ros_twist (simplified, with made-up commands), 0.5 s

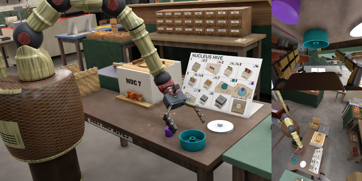R 237 -663 81, -47 -67 -57, 82 -58 0, 132. Base. Camera -771 -1105 676, 77 54 -35, 53 -84 -12

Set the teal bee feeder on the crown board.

twist: {linear: {x: -0.021, y: -0.023, z: -0.068}, angular: {x: 0.00, y: 0.00, z: 0.01}}
gripper: {position: 0.132}
cmd_vel: {linear: {x: 0.000, y: 0.000}, angular: {z: 0.000}}
